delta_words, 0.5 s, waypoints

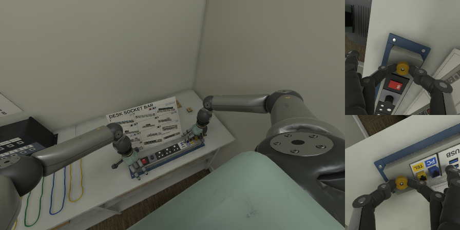R 158 779 453, -5 100 -1, -99 -5 -11, 18, tips 0 -20 144, 23 83 143, 0 15 145, -23 87 141. L -218 780 278, 5 100 -6, -64 8 76, 17, tips 0 19 143, 23 -83 143, 0 -16 146, -23 -86 141. Base. Head -30 50. Camera 841, 0 77 64, 100 0 0

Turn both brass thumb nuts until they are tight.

R up 1 cw 43 close 14t500526487i500495502m500463476r500495503 L left 2 near 1 tipaway 1 cw 62 close 15t500475487i500505502m500540475r500503502 B500500500
